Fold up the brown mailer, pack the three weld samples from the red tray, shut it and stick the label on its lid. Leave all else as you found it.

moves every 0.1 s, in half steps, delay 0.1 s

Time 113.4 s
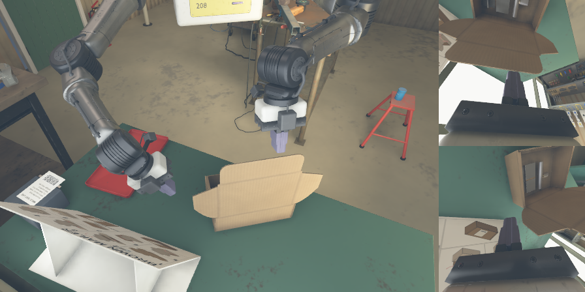C543 R472646363549586511584449518000e406592426 L535611366505597475598500521000e586563439

L500498500
hold
hold
hold
R518498477 L501518498
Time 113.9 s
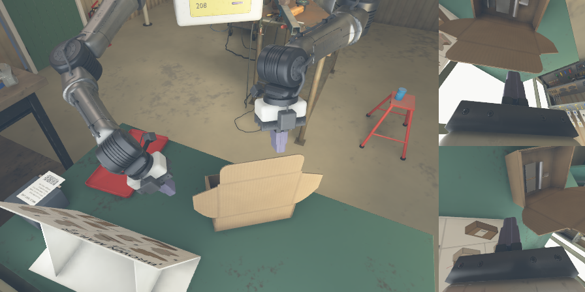C543 R472646363549586511584450518000e406592426 L535611366506597475598500521000e586563439

R535494454 L500536496
R545490443 L502536496
R539492449 L500524504
R524496469 L493516532e519502506
R509498489 L489514558e538500514
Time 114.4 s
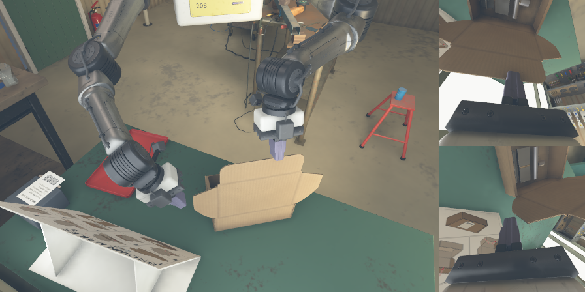C543 R481645352549586511584449519000e421590420 L535617366506597475598500521000e585566439

L489516556e530504511
L493522538e517510507
L494528524
L495538522
L495558528
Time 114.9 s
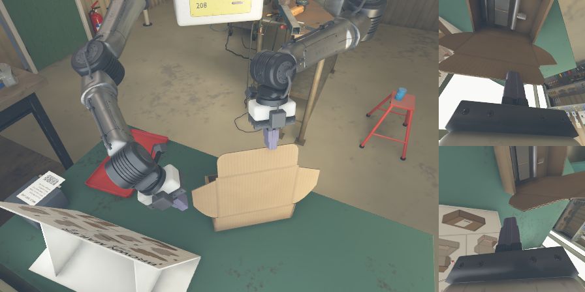C543 R481644351549586511584450519000e423590419 L533618376506596474598500521000e591566442

L494576530
L494580524
L498574510500500500500
L501568492
L504554486e487522501
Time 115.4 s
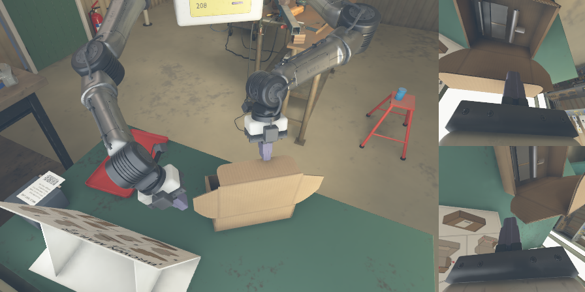C543 R481644352549586511584450519000e423590419 L532635381506597474598500521000e592575443

L503508519500500504500e518500508
L508462558498500510500e557482519
L537448567502500516500
L569458553509502521500
L593470532512502524500
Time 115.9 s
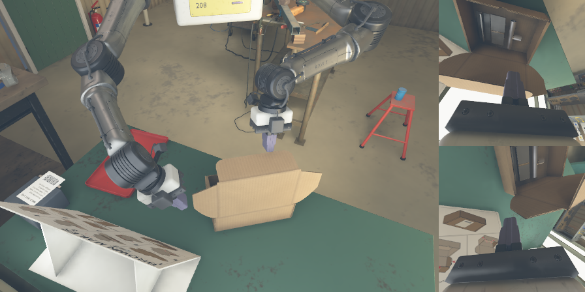C543 R481644352549586511584450519000e423590419 L537632390497597475597508521000e601575447

L603480519513502527500
L605498509512504529500e579504565
L603516498511504531500e563512561
L593540485508504532500
L581560473507504531500
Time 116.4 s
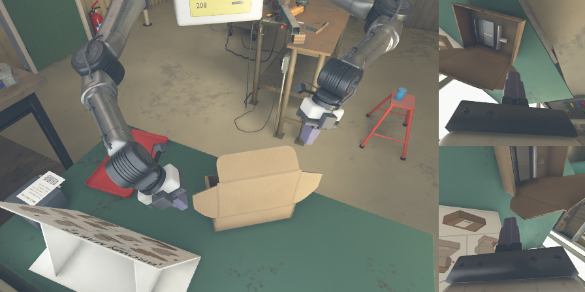C543 R481645352549586511584450518000e423590419 L563631393472595485593531520000e622576464

L569566459506504528500
L558560444503504525500
L529534421501502518500
L497510408
L485496433
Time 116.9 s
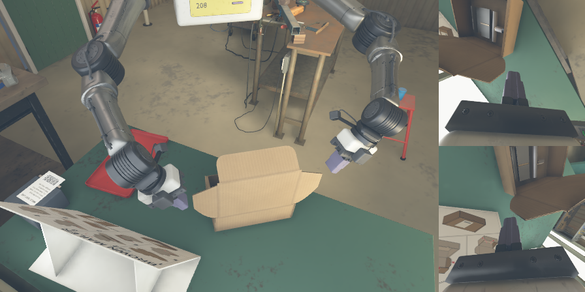C543 R481645352549586511584450518000e423590419 L577645378451586489584550519000e618587464

hold
hold
hold
hold
hold
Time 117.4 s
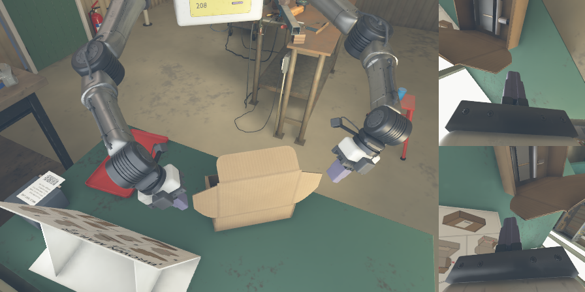C543 R481644352549586511584450519000e423590419 L576644373451587489585550519000e610587457

R498500499 L498500499
hold
R499500497
hold
hold
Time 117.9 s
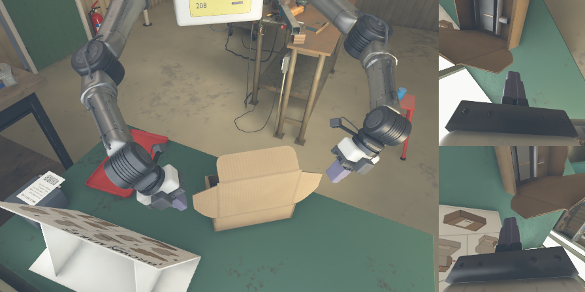C543 R481645352549586511584450518000e423590419 L575644372452587489585550519000e609587457

hold
R519500506 L477500497
R535500515e503496499 L460500498
R524500530 L463500517500502500500
R503500540 L478500536e532496522
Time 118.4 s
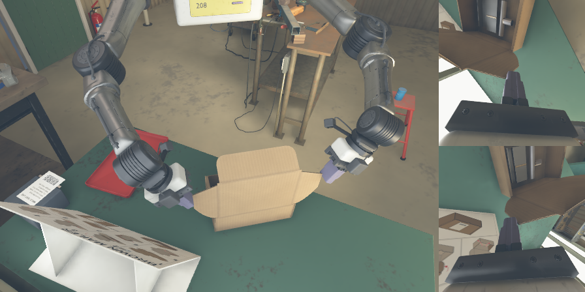C543 R484645353549587510585450518000e424590419 L571644372452587489585549519000e608587456

R507500551 L473502545
R512500548 L469500539
R523500542 L462500529
R530500537 L458500523
R539500531 L453502515
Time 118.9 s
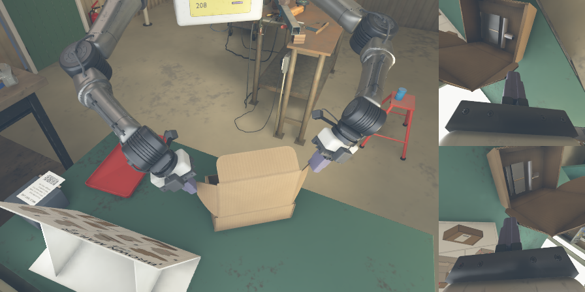C543 R487645365549587510585450519000e414591423 L564644382452587489585549518000e615587461

R543502527 L449502507
R551502517 L448502495
R545502506 L457502489
R499500493 L507502494
R448502480 L558502502e525492517
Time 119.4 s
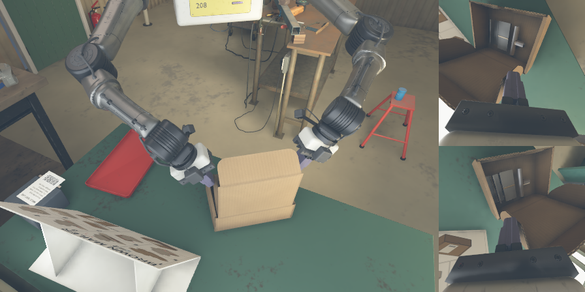C543 R497645369549586511584450519000e417593422 L553644382451587490585550518000e611588459

R429504464500504500500 L580504495500496500500
R439506455500508500500 L572506483499492502500
R465504466 L546504484
R488502488
L500500500
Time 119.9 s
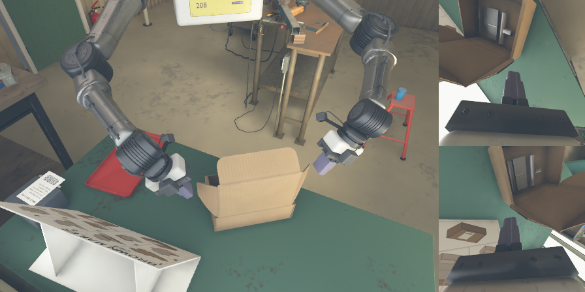C543 R483646361550586509585450516000e414592423 L569645380451586487584550521000e615588462

hold
R506500496 L496500494
R531500483 L477500471
R562500472e569490475 L456500449
R579498481 L433498453
